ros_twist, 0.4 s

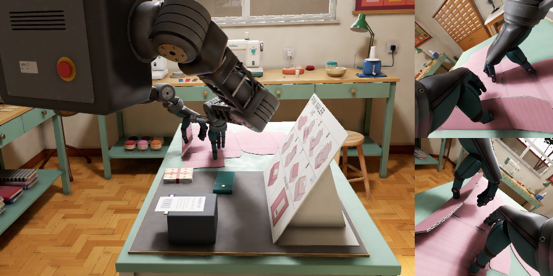R 634 -22 835, 3 1 -100, 92 40 3, 96, tips 13 -11 123, 21 101 126, 4 104 125, -13 105 122. L 656 77 866, 3 -2 -100, -78 63 -3, 50, tips 15 -12 125, 21 -77 125, 4 -78 125, -13 -78 122. Base. Camera -690 -678 1362, 84 44 -31, 45 -89 -3

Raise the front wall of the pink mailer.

right_twist: {linear: {x: -0.012, y: -0.003, z: -0.032}, angular: {x: -0.01, y: 0.04, z: 0.02}}
right_gripper: {position: 0.096}
right_thumb: {thumb_x: 0.000, thumb_y: 0.000, thumb_z: 0.000}
right_index: {index_x: 0.000, index_y: 0.000, index_z: 0.000}
right_middle: {middle_x: 0.000, middle_y: 0.000, middle_z: 0.000}
right_ring: {ring_x: 0.000, ring_y: 0.000, ring_z: 0.000}
left_twist: {linear: {x: 0.024, y: -0.003, z: 0.017}, angular: {x: -0.03, y: -0.01, z: -0.11}}
left_gripper: {position: 0.043}
left_thumb: {thumb_x: -0.001, thumb_y: -0.009, thumb_z: 0.001}
left_index: {index_x: 0.000, index_y: 0.000, index_z: 0.000}
left_middle: {middle_x: 0.000, middle_y: 0.000, middle_z: 0.000}
left_ring: {ring_x: 0.000, ring_y: 0.000, ring_z: 0.000}
cmd_vel: {linear: {x: 0.000, y: 0.000}, angular: {z: 0.000}}
